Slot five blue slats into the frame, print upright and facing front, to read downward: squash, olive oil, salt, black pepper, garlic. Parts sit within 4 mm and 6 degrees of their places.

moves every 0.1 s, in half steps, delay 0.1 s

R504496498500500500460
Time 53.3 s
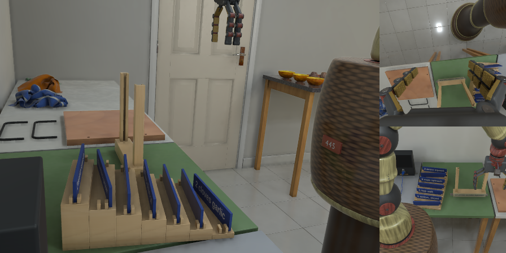C517 R526516520500600500529500404132e586375471

R504500491500500500460
R506506479500502500460
R510518457500508500500
R514528435498516499500
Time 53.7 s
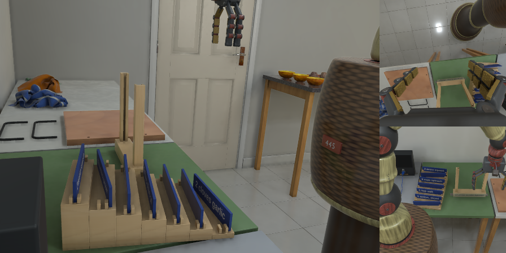C517 R527518516500600500527500404127e586375470

R517536415497530498460
R520542404495548496460
R520544400494562495460
R522546398491572496460
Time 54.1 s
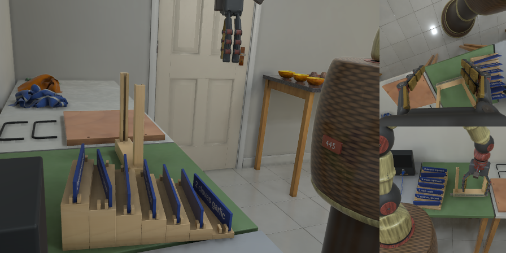C517 R530527498502600497496497400092e584376465

R519546399490576497460
R522546398488578499460
R522544398487578500460
R520546397487578500460
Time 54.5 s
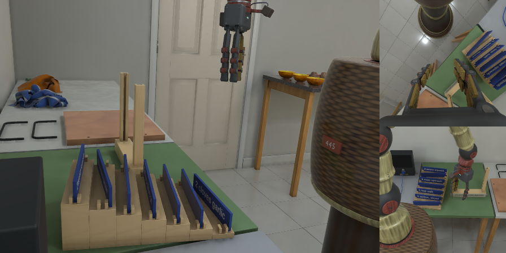C517 R533537477500599490445491417056e581378461

R517546398488578503465
R517546398489576504500
R518542403489568504500
R519540409492554504500
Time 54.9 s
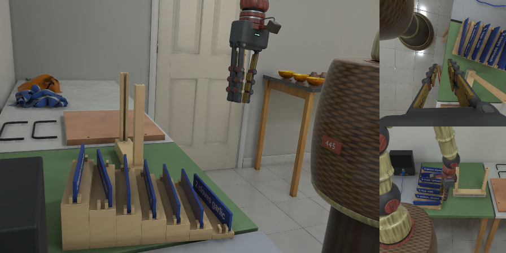C517 R536546459493599485414486451024e578380457

R516534422494536505500
R515530434495522504500
R509520452
R506512469499504502500
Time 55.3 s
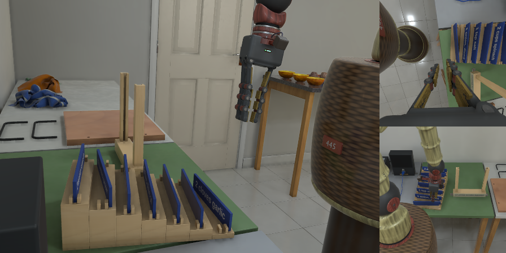C517 R539554442487598484405483474021e580387448

R501504486
R502500494
hold
hold
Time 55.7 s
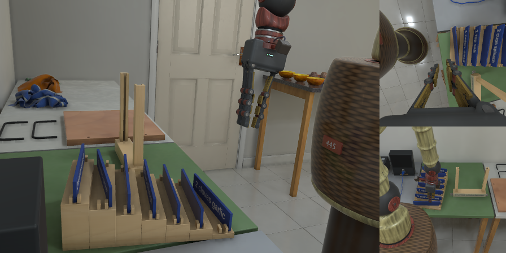C517 R539555440487598484405483474021e581388446

hold
R502498501
hold
R502496501
hold
R504496501
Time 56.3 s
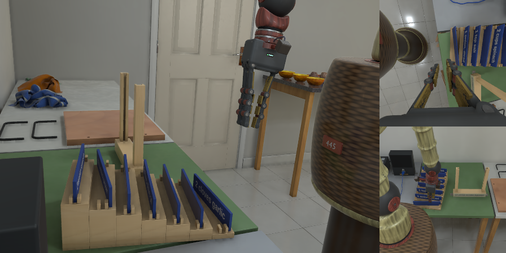C517 R539554441487598484405483474021e581388446

hold
hold
R491496496500500500497
R474494488
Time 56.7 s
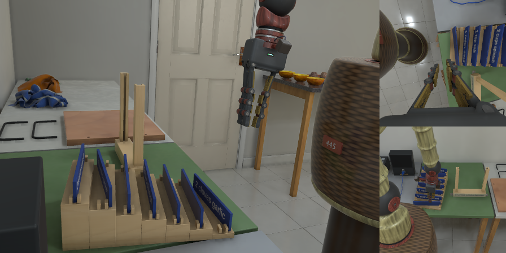C517 R539554441487598484405483474021e581388446

R448494479
R427494467500498497500
R410494460501496496500
R400494457502496494500e422508471
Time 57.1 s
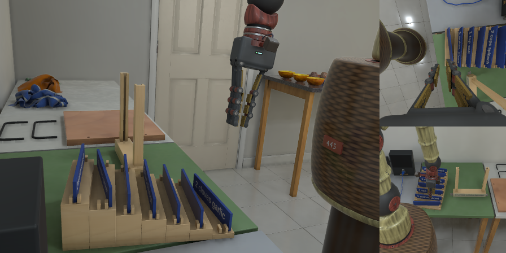C517 R527554435488598484405484474018e567387443

R397494454502496494500
R398492456502496494500
R401498455502496494500
R398504456502496494500
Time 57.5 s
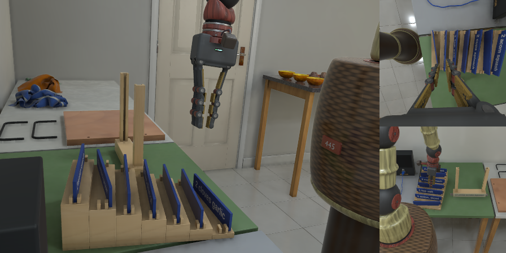C517 R506553426494599486405490470018e553391437

R397508454502494494500
R398508453502494494500
R399510454502496494500
R401512455501496496500
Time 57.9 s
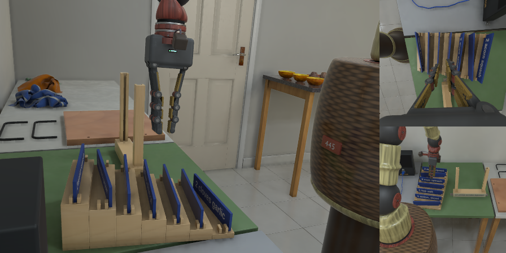C517 R487555418500599488406496467018e544398432

R406516459500496497500
R415516463500496497500
R433518472
R451520478
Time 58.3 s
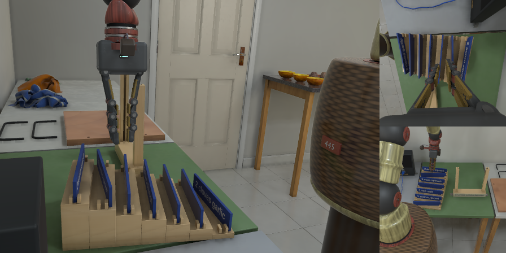C517 R465559408505599489407501464018e531413426

R477520488
R494516495
R502508501
hold
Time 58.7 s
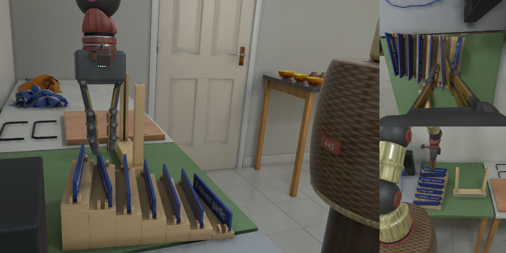C517 R460564406504599489407500464018e529418425

hold
hold
R515494504
R530490507
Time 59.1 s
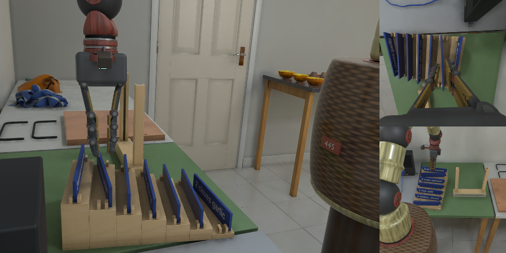C517 R461564406504599489407500464018e529418425

R556488515
R580488520
R599498525
R608504526
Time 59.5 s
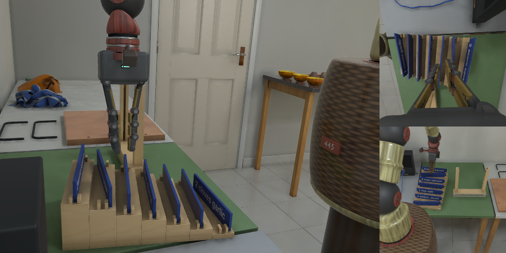C517 R473562409504599488407499464018e533412426

R612516527
R609522528
R608528526
R606530525
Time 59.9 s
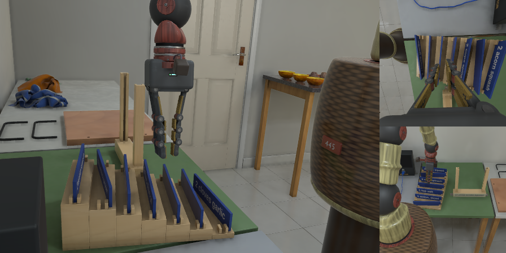C517 R498567415503599488407499464018e540404429

R599536525
R590540523
R570540517
R547540511
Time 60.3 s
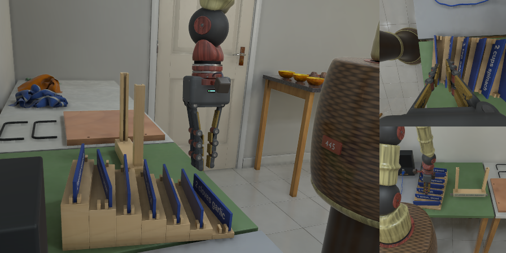C517 R516576420504599488407499464018e542407431

R521532506
R510522503
R502508501
hold
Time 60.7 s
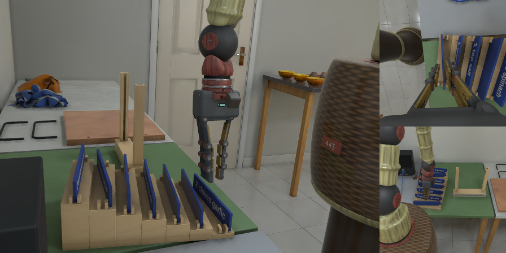C517 R518581420504599489407500464018e541411431

hold
hold
hold
R503508500
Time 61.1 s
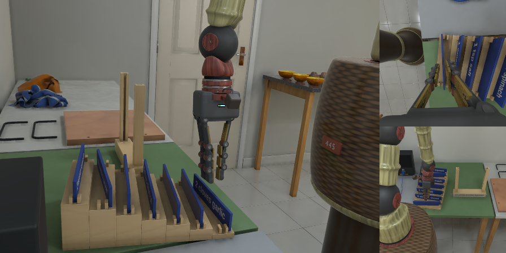C517 R518581420504599489407500464018e541411431

R503518500
R504534501
R502542501
R504546501
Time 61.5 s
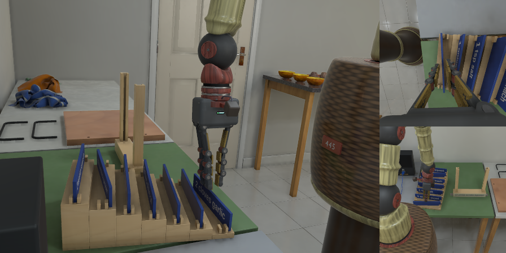C517 R518588420504599489407500464018e539417431

R502538501502500501483
R502526501
R504516501
R502504501499500502500
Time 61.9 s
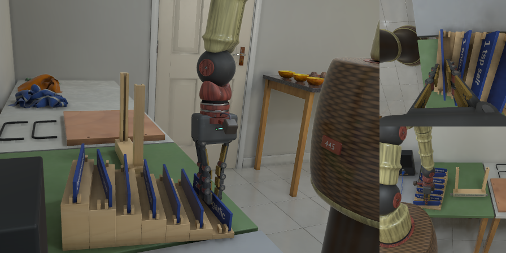C517 R518594420504599489407500464017e537423430

hold
R502498501
hold
hold
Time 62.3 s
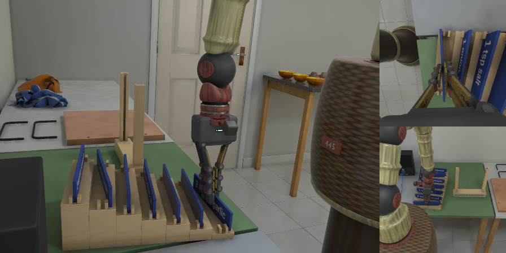C517 R518595420504599489407499464005e538424431

hold
hold
hold
R504496501
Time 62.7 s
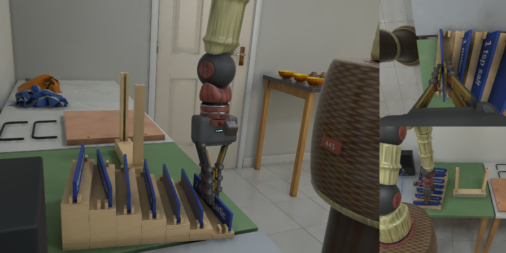C517 R518595420504599489407499464005e538424431

hold
hold
hold
R504486501
R504470501
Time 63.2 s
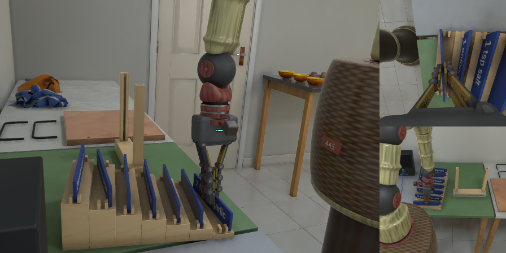C517 R518594420504599489407499463005e538423431

R503442502500500500500
R501420506500496500500
R489402514500482500500
R479398524500466497500
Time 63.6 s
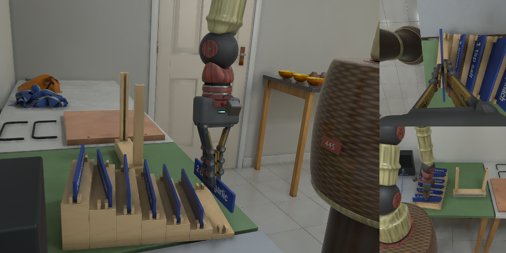C517 R518579421504599489409499459005e542410432

R466400535500446497500
R462408544501428498500
R461418545501416498500
R462426544500410500500
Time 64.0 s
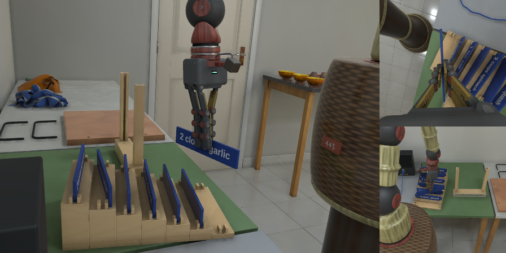C517 R511561429509599492436499423005e547397436

R462434544500408500500
R461436545502408501500
R458438546503410500500
R457440547503410500500
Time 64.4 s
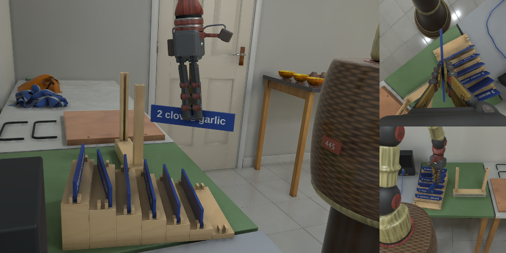C517 R503548438512599499495500400005e551391439

R455442549500408500500
R454444551500408500500
R454448551502410501500
R453450552502410501500
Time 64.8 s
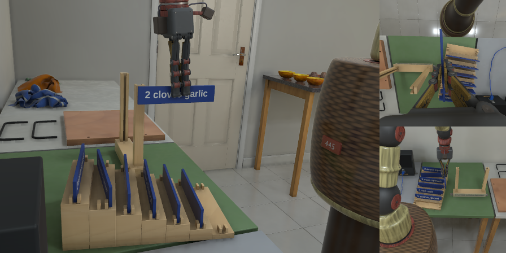C517 R495539447511599505549500413005e553389441

R453452552502410501500
R452454554500410500500
R451460555502410501500
R448466559502410501500
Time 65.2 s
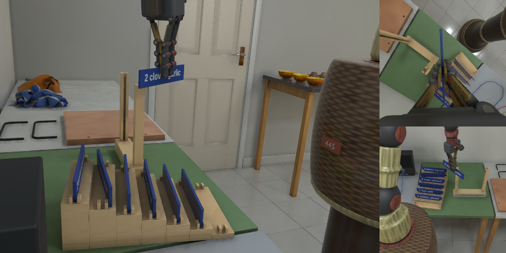C517 R483529459504599511594500467005e555386446

R442474564502412501500
R438482569500418500500
R435492569500434500500
R441498565502452501500
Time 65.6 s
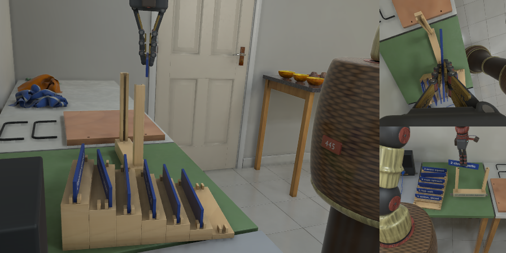C517 R470525473498599511597500522005e551389452

R452504554500470503500
R463504542500484503500
R482508521
R495510506
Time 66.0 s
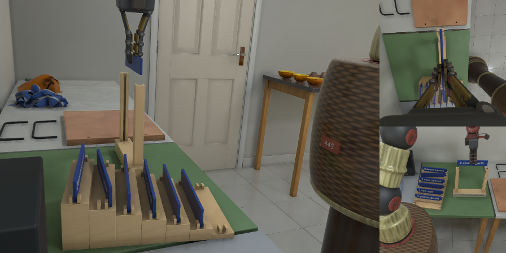C517 R462527483496599511593500536005e547395457

R504506498
hold
R504498498
hold
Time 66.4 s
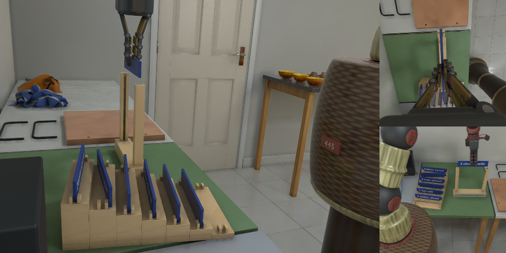C517 R462529483495599511593500536005e546395457

hold
hold
R502494497
hold
hold
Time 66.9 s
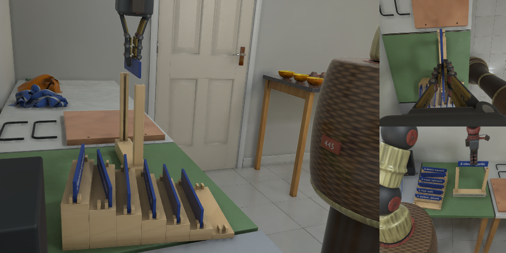C517 R462529483495599511593500536005e546395457

hold
R503498500
R502502501
R502504501
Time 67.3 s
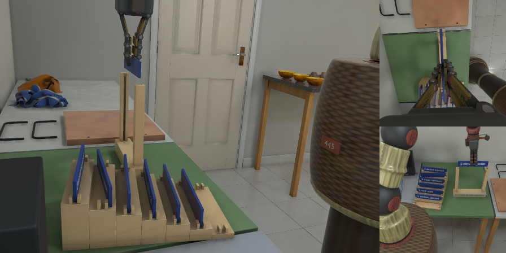C517 R462529483495599511593500536005e546395457

R500502500
R500502500
R503502500
R504502498
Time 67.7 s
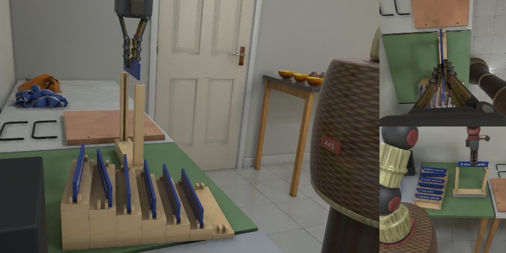C517 R461531483495599511593500536005e545396457

R504500498
hold
hold
hold
R503502500
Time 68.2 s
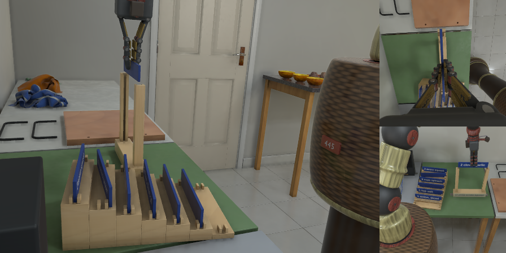C517 R461531483495599511593500536005e545397457

R503508500499498502500
R503516500
R503516500
R504520498
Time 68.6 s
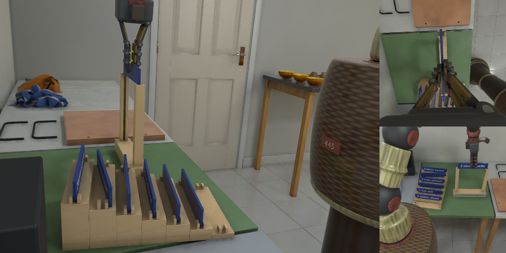C517 R461534483495599510593501537005e544398458

R504524498
R504538498
R503554500
R503572500
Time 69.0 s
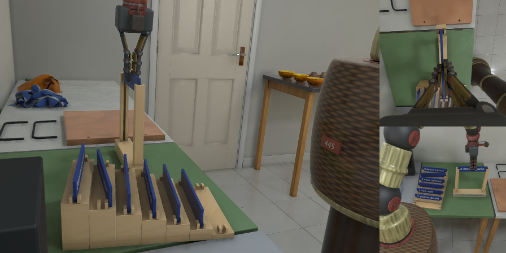C517 R461541483495599510593501537005e542401459

R504582498
R502586497
R502584497
R504586498
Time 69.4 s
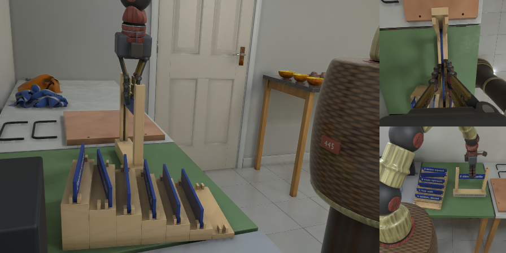C517 R461561483495599510593501537005e534414460

R504584498502500501500
R503582500
R504574498
R504560498
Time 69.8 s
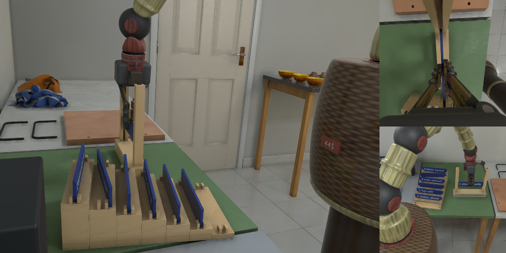C517 R461579483495599511593500537005e528427462

R503544500
R503528500
R504518498500500500511
R503510500
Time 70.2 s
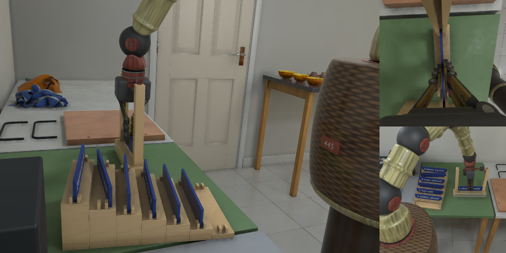C517 R461586483495599511593501537005e526433462

R503506500
R503502500
hold
hold
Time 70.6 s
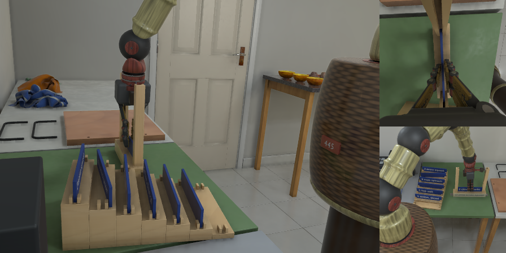C517 R461588483495599511593500537017e525434462

hold
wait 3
R501484498
R501468498
R501438498
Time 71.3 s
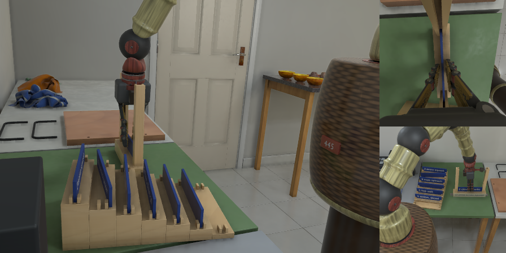C517 R461585483495599511593501537017e526432462

R504414498
R502394497
R504386495
R501382488500500500500
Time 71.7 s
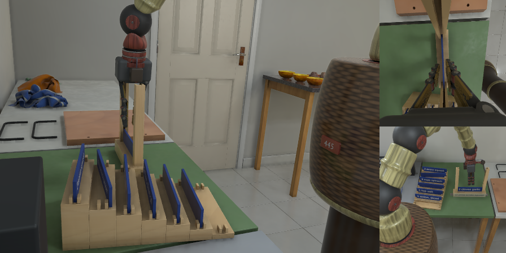C517 R461566483494599511593501537017e532418460

R500384483
R502388471
R502390461
R499396444
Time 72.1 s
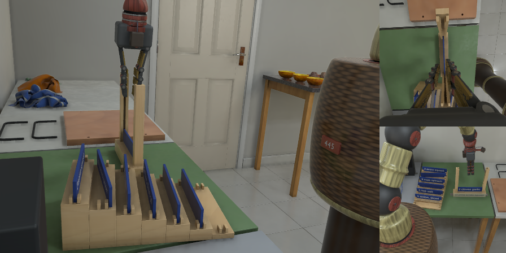C517 R461547479494599511593502537017e538406457

R502406431
R502428411
R502448398
R502480391
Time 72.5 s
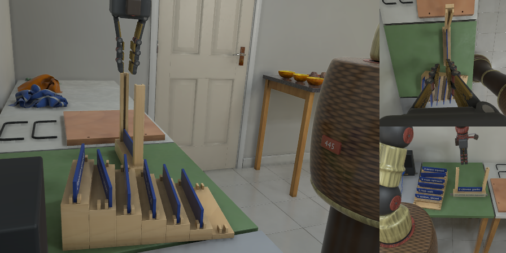C517 R461530464494599511593501537017e546395449

R500502390
R502526391
R501538393500500500500
R503548397
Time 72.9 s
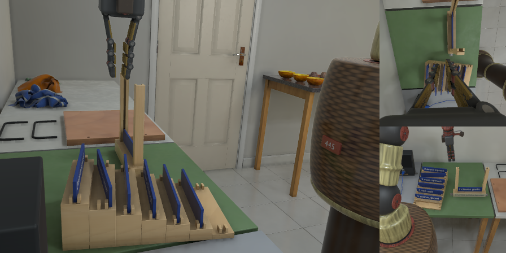C517 R461533439495599512593501537017e544396435

R505554401
R504560405
R502564411
R502570421
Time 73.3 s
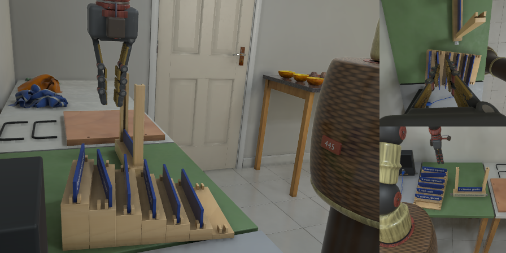C517 R460546419495599512593500536017e539404424

R504572435
R503566457
R502556477
R503538492
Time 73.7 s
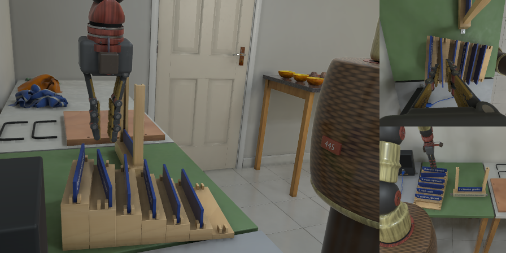C517 R460558409495599512593500537017e535412418

R503524500
hold
hold
hold
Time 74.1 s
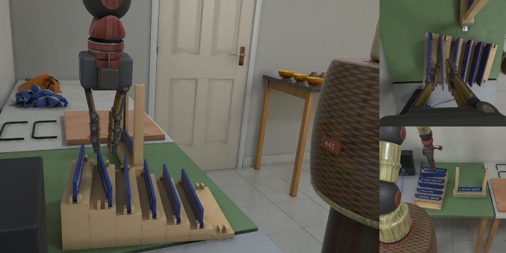C517 R461563408495599511593501537017e533416417

Re484508495
R502498501
hold
hold
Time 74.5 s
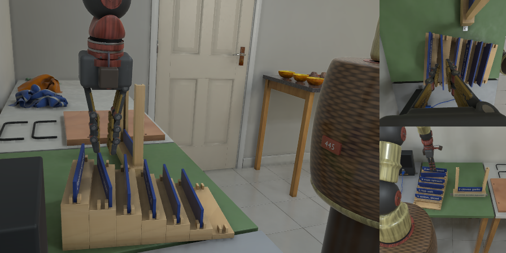C517 R460563408495599511593501537017e532416417

R502506501500502500500
R502516501
R500534500
R498544499
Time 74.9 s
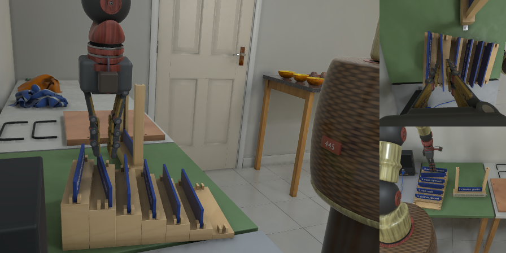C517 R460567408495599512593501536017e531419417

R500548500
R503540502499500502483
R503526502
R503514502
